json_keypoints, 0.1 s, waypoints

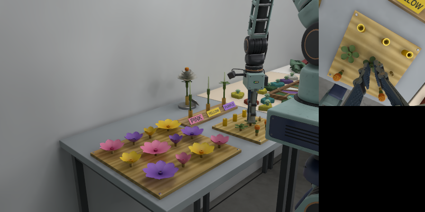R 355 -190 38, -1 0 -100, 69 -72 0, 13. Base. Camera -254 817 475, 71 -62 -32, -67 -75 -4
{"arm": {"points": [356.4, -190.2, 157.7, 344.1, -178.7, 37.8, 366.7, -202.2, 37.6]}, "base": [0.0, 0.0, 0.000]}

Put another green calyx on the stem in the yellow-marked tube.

{"arm": {"points": [356.4, -190.2, 158.7, 345.8, -180.3, 38.7, 365.0, -200.6, 38.6]}, "base": [0.3, 0.0, 0.000]}
